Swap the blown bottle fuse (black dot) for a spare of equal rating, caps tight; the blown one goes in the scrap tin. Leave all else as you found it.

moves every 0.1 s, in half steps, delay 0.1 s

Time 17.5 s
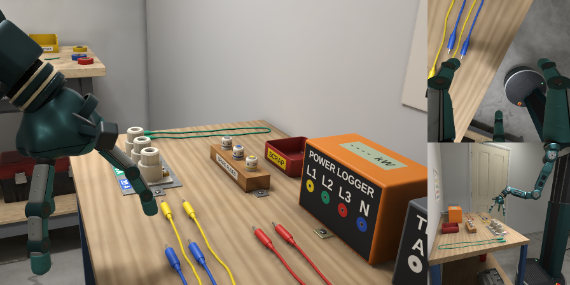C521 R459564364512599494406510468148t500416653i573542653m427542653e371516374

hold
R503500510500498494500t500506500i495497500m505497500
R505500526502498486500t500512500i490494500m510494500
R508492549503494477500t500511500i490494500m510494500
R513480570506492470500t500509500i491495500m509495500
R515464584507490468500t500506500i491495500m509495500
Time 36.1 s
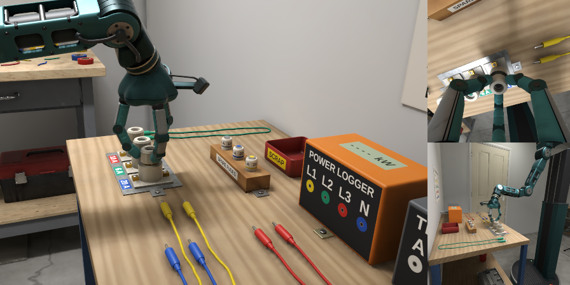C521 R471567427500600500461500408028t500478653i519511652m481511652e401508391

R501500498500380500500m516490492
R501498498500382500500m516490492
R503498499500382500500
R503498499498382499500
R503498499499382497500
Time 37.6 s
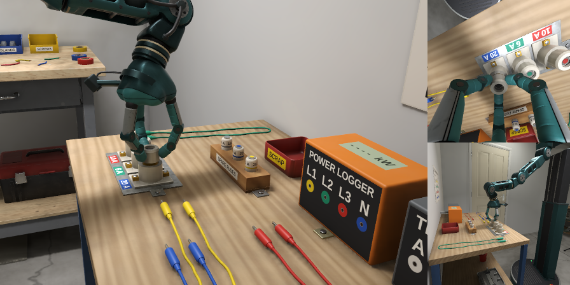C521 R471566427501600501542498591027t500478653i519511652m481511652e424487412

R501500503498380499500i485491492m516489492
R501500503498380499500i485490492m516489492
R499500502499382497500i485490492m515489492
R499500502502380496500i485490492m515489492
R499500502501380498500i485490492m515489492
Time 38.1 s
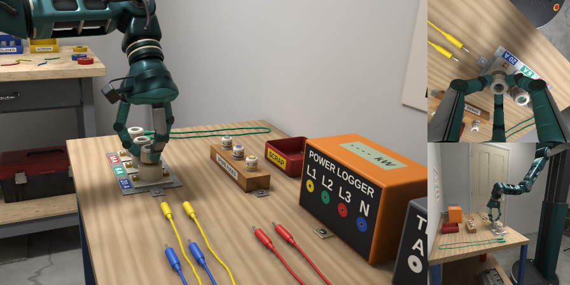C521 R471566427499600500443499582027t500478653i519511652m481511652e407502406

R497500501501382498500i485490492m515489492
R497500501501394498500i486490492m515489492
R498500499503408499500i486490492m515489492
R498500499503428499500i486490492m515489492
R498498499503448499500i486490492m515489492
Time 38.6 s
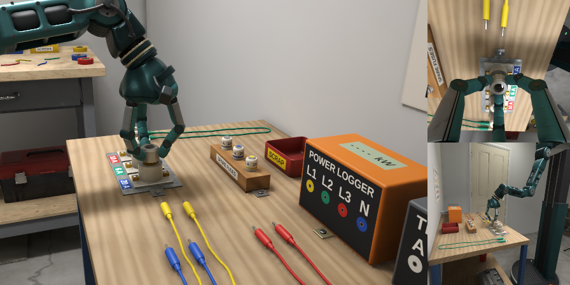C521 R471566427499600499400499501027t500478653i519511652m481511652e396509396

R498500499503472499500i486490492m515489492
Ri486490492m515489492
Ri486490492m515489492
Rt500513495i487491494m514490493
Rt500510496i490493495m511492495
Rt500504499i496497499m504497499
Rt500499500i501500500m499500500
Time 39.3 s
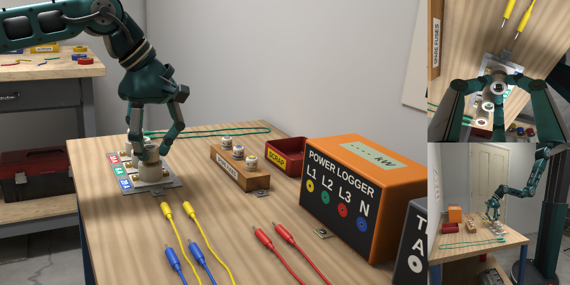C521 R471566427500600501403500477029t500477653i520511652m480512653e395510394

Rt500499500
R499500502t500498499i502501499m499501499
Rt500498499m498501499
Rt500494500i505503500m495503500
Rt500495500i505503501
Ri504502501
hold
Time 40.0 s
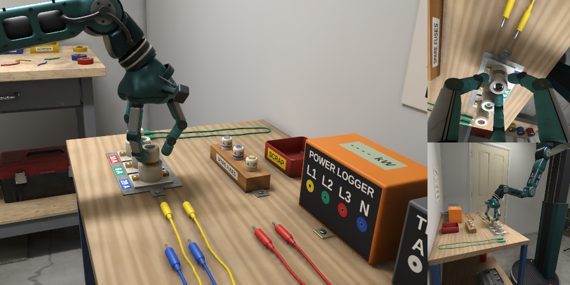C521 R471566427500600500403500477041t500470653i525514652m475514652e395510394

R501500498500502500500
R501498498500516500500
R500496500500534500500
R499496502500560500500
R499498502499584502500
R501500503499602502500
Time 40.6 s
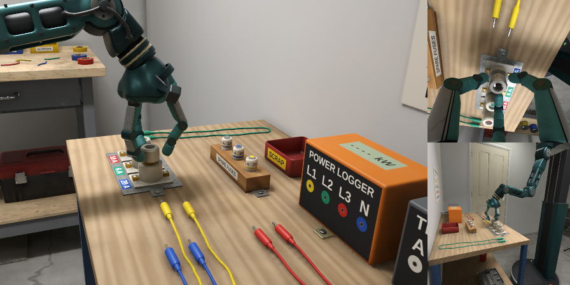C521 R471565427500600501400500500043t500470653i526515652m474515652e395510396

R501500503498612499500
R503500503498618499500
R504498502500618500500
R502498501500618500500
R502500501500618500500
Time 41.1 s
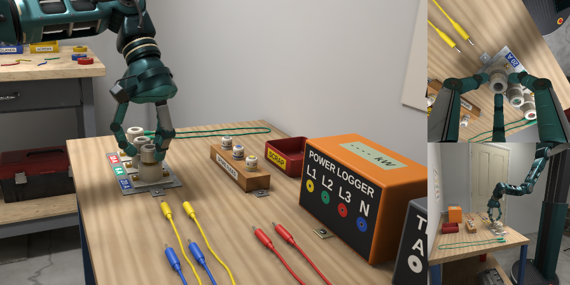C521 R471565428500600501444499583043t500470653i526515652m474515652e406502406

R502500501500618500500
R502498501503618499500
R501498498503618499500
R502500496503618499500
R502500496502616501500
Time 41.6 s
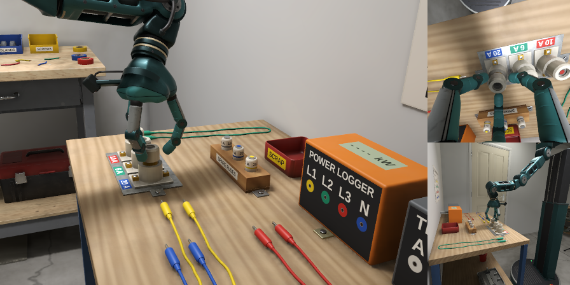C521 R471565428502600501543498590043t500470653i526515652m474515652e423488412

R501500498504618502500
R501498498504618502500
R499500497503618503500
R499500497503618503500
R499500497501616503500
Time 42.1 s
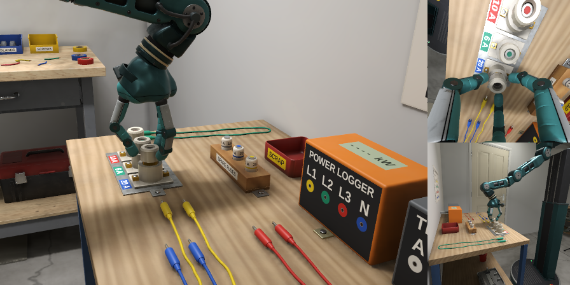C521 R472565428502600501600498509043t500470653i526515652m474515652e431482406

R499500497501608503500
R498502499501598503500
R498504499501576503500
R498506499501552503500
R500504500500526500500
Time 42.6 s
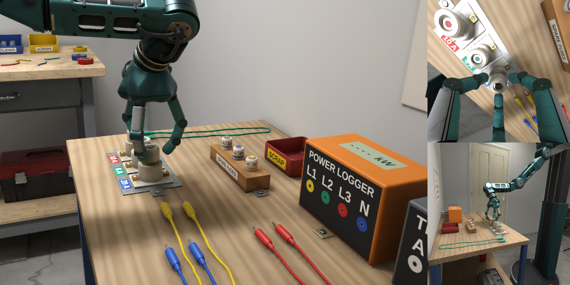C521 R472565427500600500570500428043t500470653i526515652m474515652e421495396

R500504500500510500500
hold
Rt500503500i498499500m502499500
Rt500505500i496497500m504497500
Rt500505500
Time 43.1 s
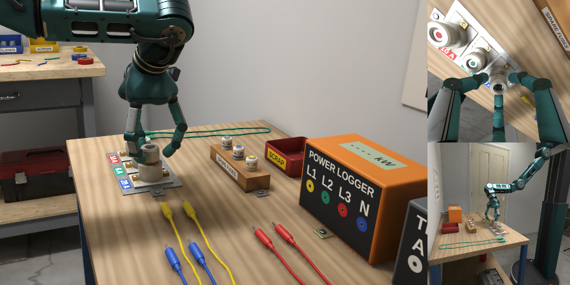C521 R472566427500600500560500420042t500470653i525515653m474515653e420497395

Rt500505500i496497500m504497500
Rt500505500i496497500m504497500
Rt500501500i496497500m504497500
Rt500502500i499500500m501499500
Rt500507498i493496497m507496497
Rt500512495i487493493m513492493
Rt500515493i483490491m517490491
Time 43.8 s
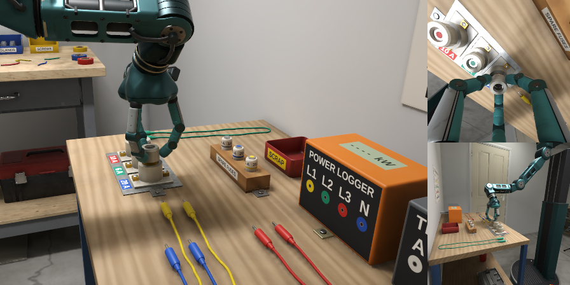C521 R472566427500600500560500420030t500476653i520511653m480512653e420497395

R501500498500496500500
R501498498500484500500
R501498498501466498500
R502498501499440497500
R502498501499416497500
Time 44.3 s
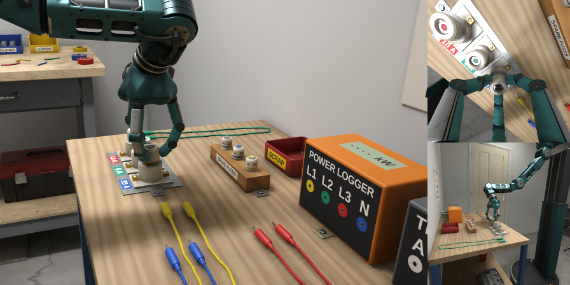C521 R471566427501600501573500431028t500477652i519511652m481511652e421495396

R502498501499398497500
R502498501499388497500
R502498501499382497500
R502496501499380497500
R502496501497380497500
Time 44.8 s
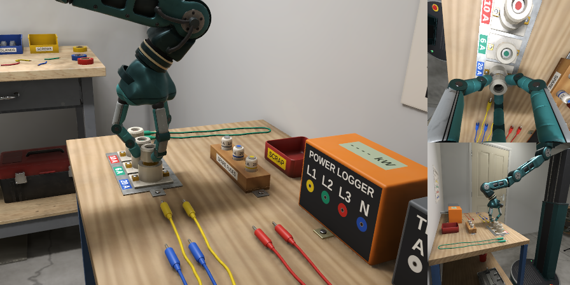C521 R471566427502600502598498517028t500477652i519511652m481511652e432482406

R502498501496382498500
R501498503496382498500
R501498503496382498500
R501496503496382498500
R501496503497382501500
